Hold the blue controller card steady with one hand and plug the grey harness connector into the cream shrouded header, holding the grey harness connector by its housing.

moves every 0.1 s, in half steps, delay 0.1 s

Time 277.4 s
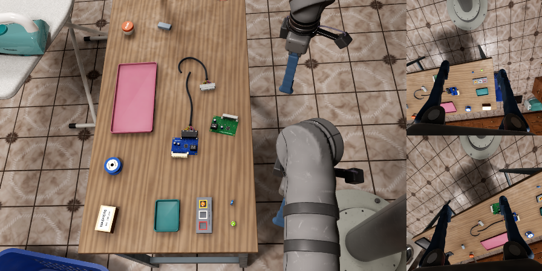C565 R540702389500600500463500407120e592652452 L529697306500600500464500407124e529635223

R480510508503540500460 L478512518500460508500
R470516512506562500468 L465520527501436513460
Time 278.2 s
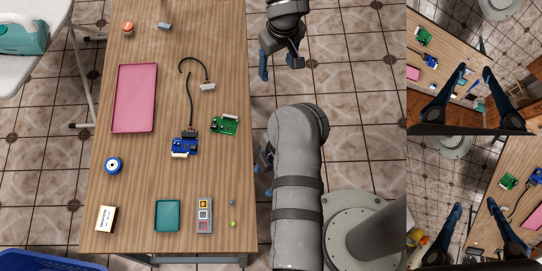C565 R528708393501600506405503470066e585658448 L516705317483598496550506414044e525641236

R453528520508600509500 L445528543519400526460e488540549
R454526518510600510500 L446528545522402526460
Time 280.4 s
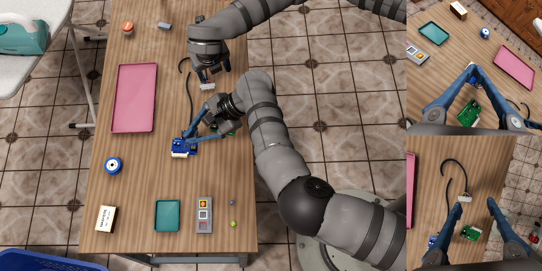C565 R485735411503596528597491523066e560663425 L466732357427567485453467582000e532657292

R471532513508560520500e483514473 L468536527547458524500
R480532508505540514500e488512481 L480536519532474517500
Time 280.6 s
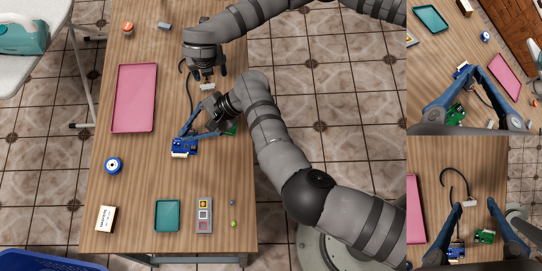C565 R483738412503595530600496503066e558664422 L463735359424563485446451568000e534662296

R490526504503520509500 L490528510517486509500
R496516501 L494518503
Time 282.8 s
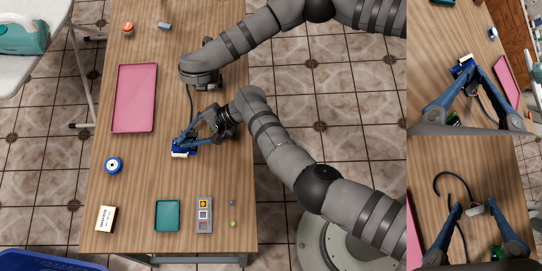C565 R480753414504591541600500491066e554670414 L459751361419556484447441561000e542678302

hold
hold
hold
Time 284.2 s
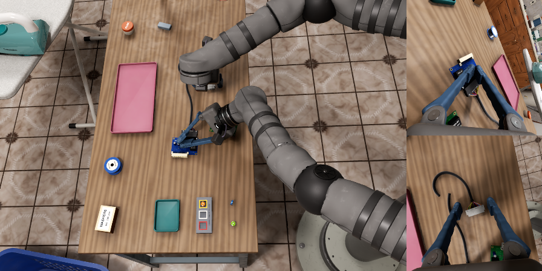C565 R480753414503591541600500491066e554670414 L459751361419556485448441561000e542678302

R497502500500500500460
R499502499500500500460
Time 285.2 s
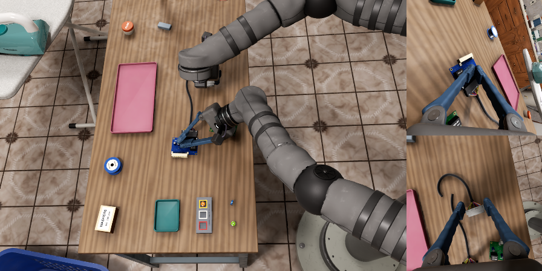C565 R480744414503591541600501492048e554664416 L459751361419556485448441561000e542678302

R481402468499458499500
R473424451501436499500
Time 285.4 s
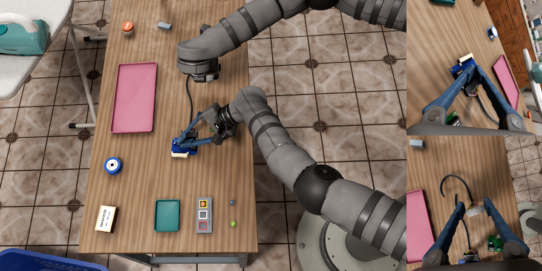C565 R479735413501591541600501497048e555658418 L459751361419556485448441561000e542678302

R467454435501418499500
R464474429500410500500
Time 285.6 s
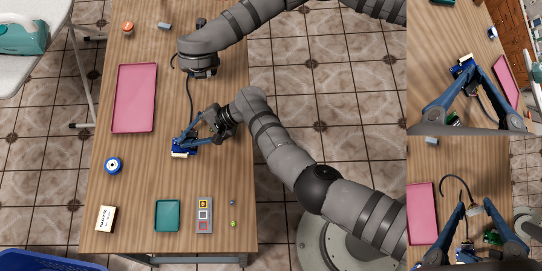C565 R477729409493591540599500517048e556655419 L459751361419556485448441561000e542678302

R463490425499408499500
R463496425499408501500
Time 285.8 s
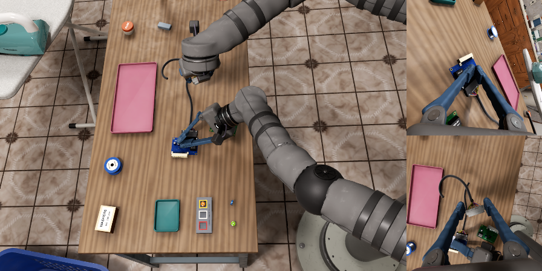C565 R474727403483591537591500542048e556654420 L459751361419556485448441561000e542678302

R463500422499408501500
R466502422499408501500
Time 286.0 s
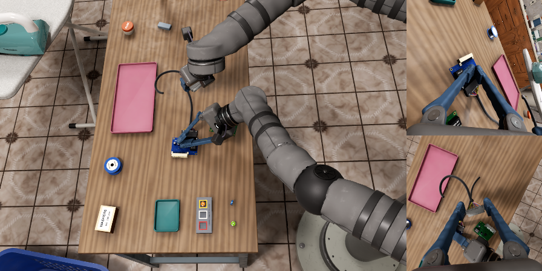C565 R471726396474591532577500564048e557654422 L459751361419556485448441561000e542678302

R467502421500406500500
R470502418499406499500
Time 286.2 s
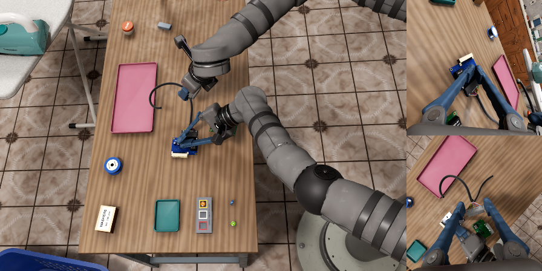C565 R469726390467591524557500582048e558655422 L459751361419556485448441561000e542678302

R472502417497406500500
R473502418497408500500
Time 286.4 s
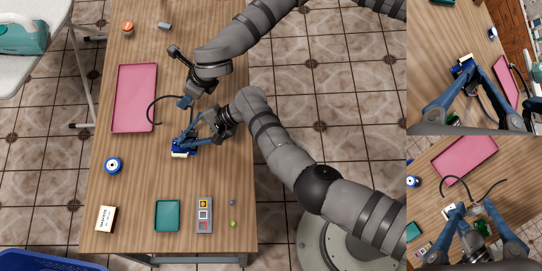C565 R466726383462591514532499595048e558656423 L459751361419556485448441561000e542678302

R475500417499408501500
R476500419499408501500
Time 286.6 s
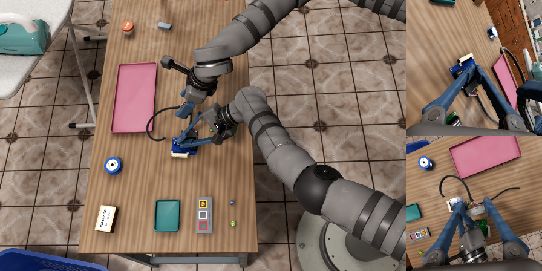C565 R464726376460592503506500600048e557657422 L459751361419556485448441561000e542678302

R479500419499406501500
R480500420499406501500
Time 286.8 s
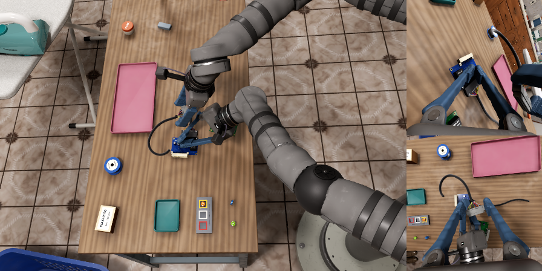C565 R462727369461592492480500598048e556658420 L459751361419556485448441561000e542678302

R481500422499406501500
R483502420499406501500
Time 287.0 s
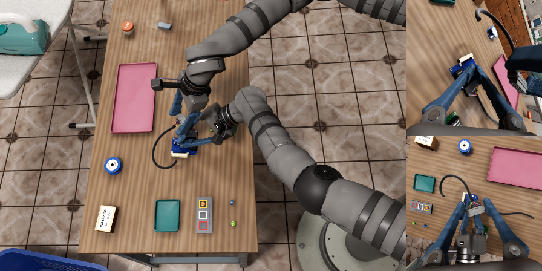C565 R461726363464592482454500589048e554659417 L459751361419556485448441561000e542678302

R484508422500408500500
R487516425500408500500
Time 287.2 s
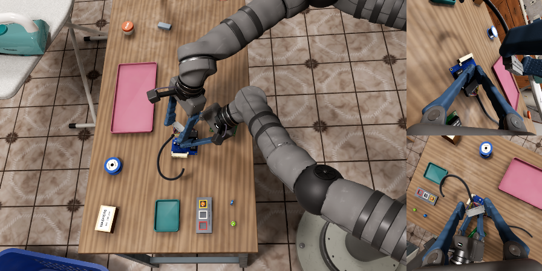C565 R460727356470591473432500574048e551660412 L459751361419556485448441561000e542678302

R487538427500412500500
R489560436499420501500
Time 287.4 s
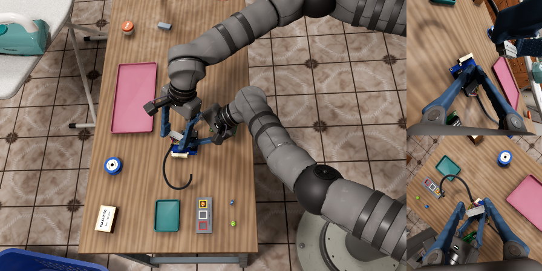C565 R459728350479592466416500554048e548662403 L459751361419556485448441561000e542678302

R493586454499442501500
R494598476500466503500
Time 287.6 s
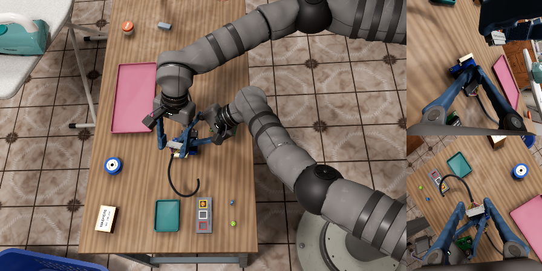C565 R458733344487591461406501533048e545666393 L459751361419556485448441561000e542678302

R496598493
R499586499
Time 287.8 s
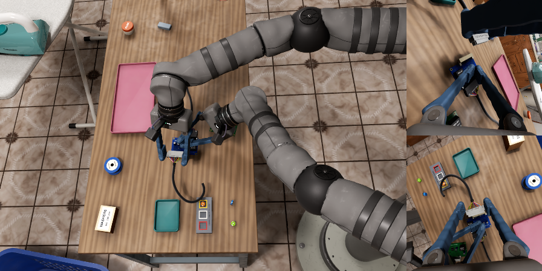C565 R458741342490591460403500524048e544670387 L459751361419556485448441561000e542678302

R497566500
R499546501
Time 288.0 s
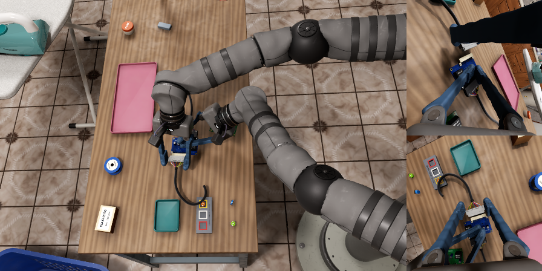C565 R458748342490591460403500523048e544674384 L459751361419556485448441561000e542678302

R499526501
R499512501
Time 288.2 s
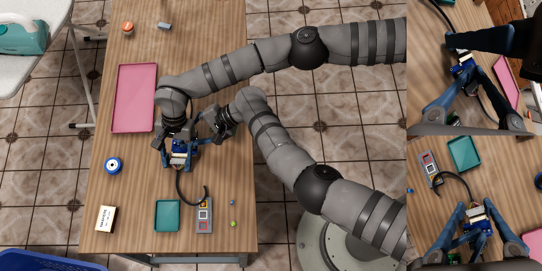C565 R458752342490591460403500523048e544675383 L459751361419556485448441561000e542678302

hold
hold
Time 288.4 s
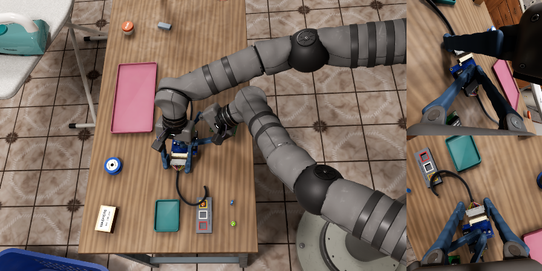C565 R458753342490591460403500523048e544676383 L459751361419556485448441561000e542678302

hold
hold
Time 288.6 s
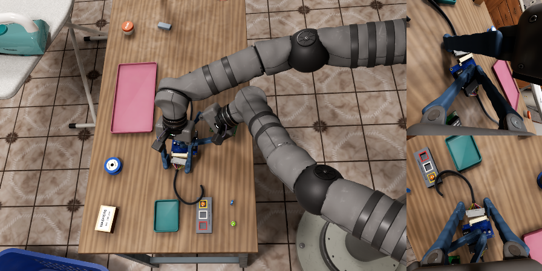C565 R458753342490591460403500523048e544676383 L459751361419556485448441561000e542678302

R500502500501498499500 L504520496
R500502500501496499500 L506514497
R504502499500494500500 L509512497
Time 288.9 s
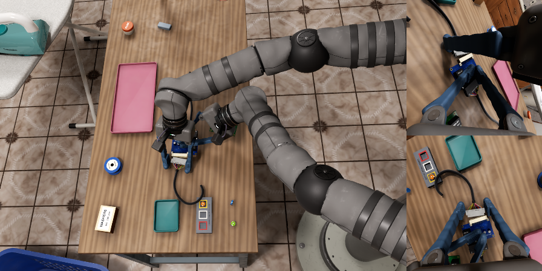C565 R458753342491591461403500523048e544675382 L459751361419556485447441561000e542678302

R507500499500490500500 L514512498
R513500496500488500500 L521512496
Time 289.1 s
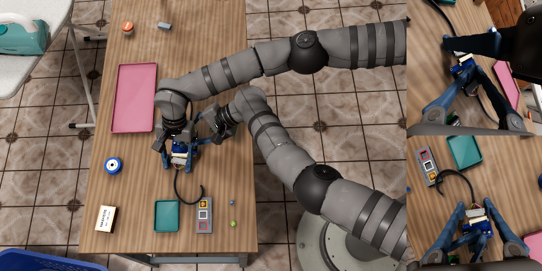C565 R458753342491591460402500520048e544675382 L460751361419556484447441561000e541678302

R514500498500486500500 L526512498
R516500496500484500500 L527512497
